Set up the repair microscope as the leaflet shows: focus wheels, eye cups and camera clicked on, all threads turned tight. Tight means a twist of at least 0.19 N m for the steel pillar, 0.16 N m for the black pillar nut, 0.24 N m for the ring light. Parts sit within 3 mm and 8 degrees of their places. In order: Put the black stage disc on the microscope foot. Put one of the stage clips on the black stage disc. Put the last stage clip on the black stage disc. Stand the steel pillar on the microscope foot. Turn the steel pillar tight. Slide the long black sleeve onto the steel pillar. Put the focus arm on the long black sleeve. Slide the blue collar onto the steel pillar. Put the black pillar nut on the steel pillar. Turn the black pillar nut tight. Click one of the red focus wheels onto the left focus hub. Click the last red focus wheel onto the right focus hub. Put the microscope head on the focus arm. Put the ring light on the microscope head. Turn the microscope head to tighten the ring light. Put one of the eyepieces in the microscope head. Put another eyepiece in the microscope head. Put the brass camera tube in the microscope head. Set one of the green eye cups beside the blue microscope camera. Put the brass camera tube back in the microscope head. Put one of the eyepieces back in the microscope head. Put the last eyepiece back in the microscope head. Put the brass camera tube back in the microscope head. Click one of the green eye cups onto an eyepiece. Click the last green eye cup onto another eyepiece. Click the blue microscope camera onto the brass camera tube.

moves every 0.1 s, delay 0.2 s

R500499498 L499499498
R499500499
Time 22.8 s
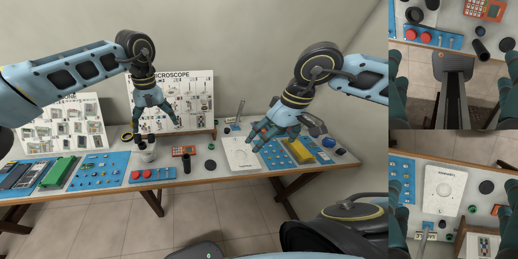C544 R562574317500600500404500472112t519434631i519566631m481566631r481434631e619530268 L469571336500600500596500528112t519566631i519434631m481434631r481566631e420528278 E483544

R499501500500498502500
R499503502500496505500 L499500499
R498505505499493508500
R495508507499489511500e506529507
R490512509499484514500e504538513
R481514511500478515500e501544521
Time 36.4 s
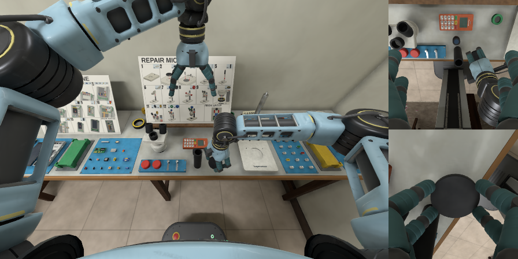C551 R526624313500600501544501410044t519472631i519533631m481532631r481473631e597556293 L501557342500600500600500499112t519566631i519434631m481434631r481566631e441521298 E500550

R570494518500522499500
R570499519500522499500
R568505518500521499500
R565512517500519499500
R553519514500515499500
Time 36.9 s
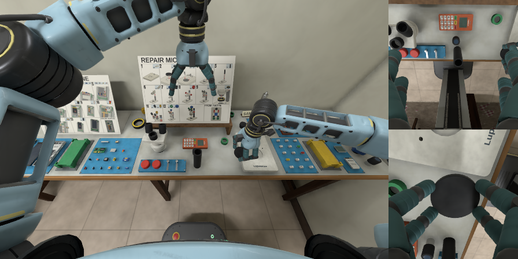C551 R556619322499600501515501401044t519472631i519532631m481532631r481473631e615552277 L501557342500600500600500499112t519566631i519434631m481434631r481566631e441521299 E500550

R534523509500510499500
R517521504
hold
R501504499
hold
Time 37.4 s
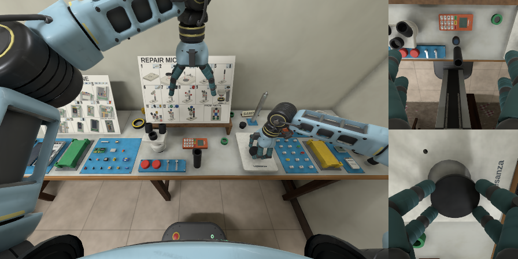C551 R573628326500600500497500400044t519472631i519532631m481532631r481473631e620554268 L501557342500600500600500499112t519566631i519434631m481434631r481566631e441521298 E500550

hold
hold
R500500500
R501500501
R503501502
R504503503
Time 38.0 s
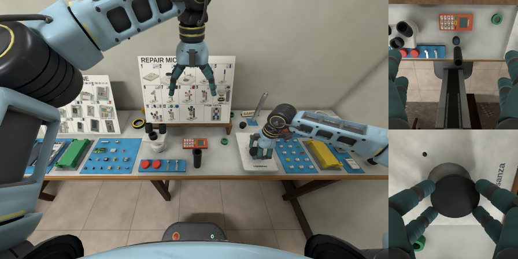C551 R574628326500600500497500400044t519472631i519532631m481532631r481473631e620554268 L501557342500600500600500499112t519566631i519434631m481434631r481566631e441521299 E500550

R504505503
R503507502
R502507501500501500500
R501506499
R500503499
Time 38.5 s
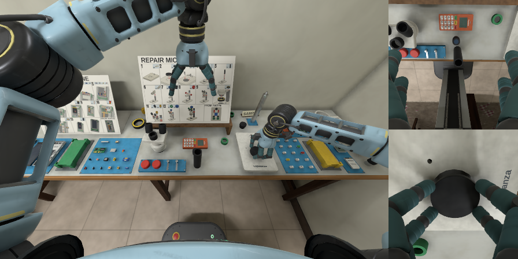C551 R576630328500600500497500400044t519472631i519532631m481532631r481473631e620555268 L501557342500600500600500499112t519566631i519434631m481434631r481566631e441521299 E500550

hold
hold
Rt500504500i500493499m500493499r500506500
Rt500501500i500498500m500498500r500502500
Rt500499500i500501500m500501500r500499500
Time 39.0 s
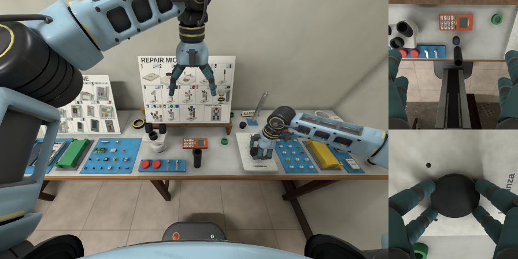C551 R576632328500600500496500400044t519472631i519533631m481532631r481473631e620555269 L501557342500600500600500499112t519566631i519434631m481434631r481566631e441521299 E500550

Rt500497500i500503500m500503500r500497500
Rt500496500i500504500m500504500r500496500
Ri500504500
Rm500501500
Rt500498500i500501500m500499500r500498500
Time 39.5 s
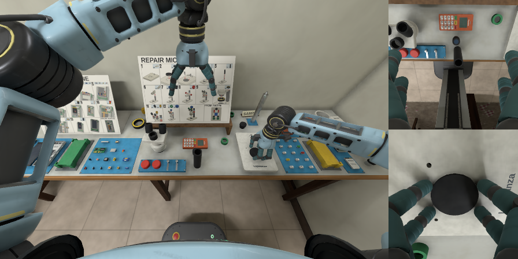C551 R576632328500600500496500400051t519469631i519535631m481535631r481469631e620555269 L501557342500600500600500499112t519566631i519434631m481434631r481566631e441521298 E500550

Ri500498500r500498500
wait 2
Rt500498500i500501500m500501500r500497500
Ri500501500
R499493499t500498500r500498500
R499482499
R492466498501502500500e501487500
R481450497501506501500
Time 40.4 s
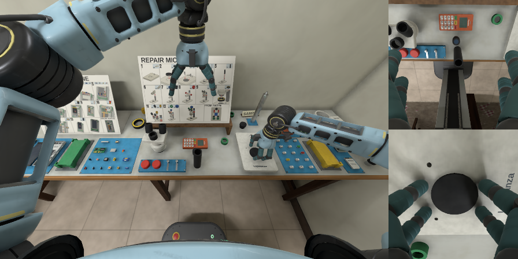C551 R576631328500600500496500400056t519464631i519536631m481536631r481464631e620555268 L501557342500600500600500499112t519566631i519434631m481434631r481566631e441521298 E500550

R464444496502510501500
R447450494502513502500
R433460493503515503500
R425471492503517503500
R421479491503519504500
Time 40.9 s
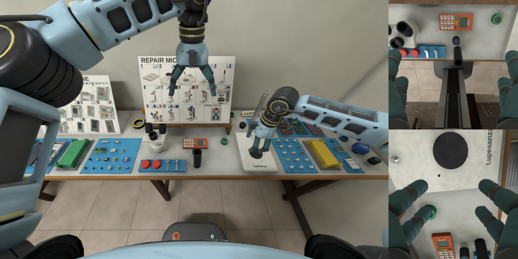C550 R563611327499600504484503401056t519464631i519536631m481536631r481464631e619550271 L501557342500600500600500499112t519566631i519434631m481434631r481566631e441521299 E500550

R420484491503520505500e458492542
R419485491504521506500e453489540
R419486491504522506500
R418487490503522506500
R418487491503522507500
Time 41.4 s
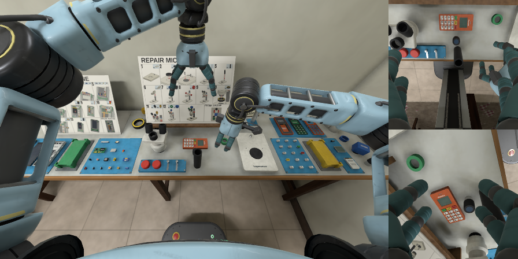C551 R528602324495599510455507411056t519464631i519536631m481536631r481464631e604545288 L501557342500600500600500499112t519566631i519434631m481434631r481566631e441521298 E500550

R418489491503521507500
R418493491503520507500
R420503491503519507500
R423517491503518507500
R434535492503517507500
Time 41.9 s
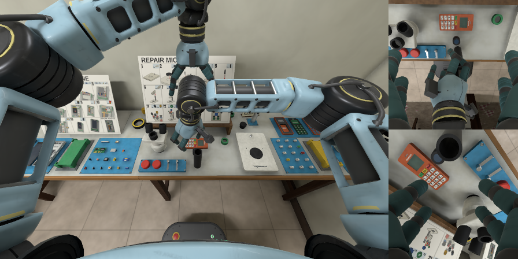C551 R493597322492598517428506430056t519464631i519536631m481536631r481464631e576542301 L501557342500600500600500499112t519566631i519434631m481434631r481566631e441521298 E500550

R451552494502515506500
R469557496502511506500
R484551497501507505500
R494535498501504503500
R498519499
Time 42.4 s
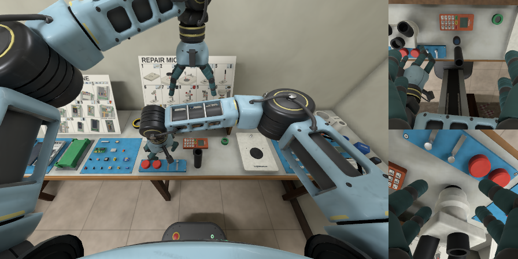C551 R470615320489597522414502449056t519464631i519536631m481536631r481464631e552550303 L501557342500600500600500499112t519566631i519434631m481434631r481566631e442521298 E500550

R500507499
hold
hold
hold
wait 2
R502500500
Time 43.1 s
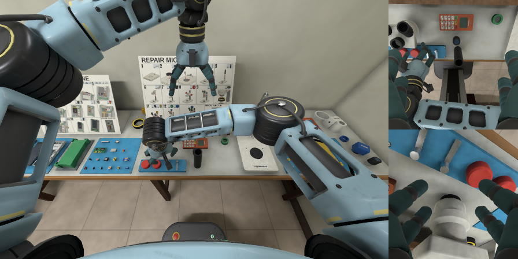C551 R469622320488597522413500451056t519464631i519536631m481536631r481464631e550555303 L501557342500600500600500499112t519566631i519434631m481434631r481566631e441521298 E500550

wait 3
R500499499
hold
Rt500512500i500488500m500488500r500512500
hold
Rt500512500i500488500m500488500r500512500
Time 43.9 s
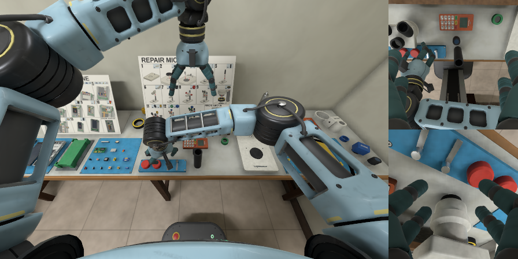C551 R469622320488597522413500451055t519465631i519536631m481536631r481465631e551555303 L501557342500600500600500499112t519566631i519434631m481434631r481566631e441521298 E500550

Rt500502499i500497499m500498499r500502499
Rt500505499i500492498m500492498r500507498
Rt500505500i500495500m500495500r500505500
Rt500504500
Rt500502501i500497501m500497501r500503501
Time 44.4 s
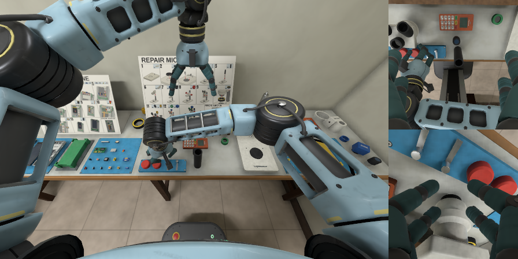C551 R469622320488597522413500451028t519478630i519522630m481522630r481478630e551555303 L501557342500600500600500499112t519566631i519434631m481434631r481566631e441521298 E500550

Rt500503499i500494498m500494498r500505498
Rt500499500i500499500m500499500r500501500
R501501499t500500501
R503503500t500500501
R504507500
R505512501500501501500
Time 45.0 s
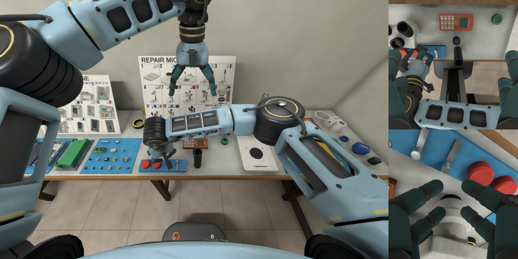C551 R469622320488597522413500451020t519481631i519517631m481517631r481482631e551555303 L501557342500600500600500499112t519566631i519434631m481434631r481566631e441521298 E500550

R505516501
R504517501e501504500
R503515500e500505499
R501510500e499504499
R501506499
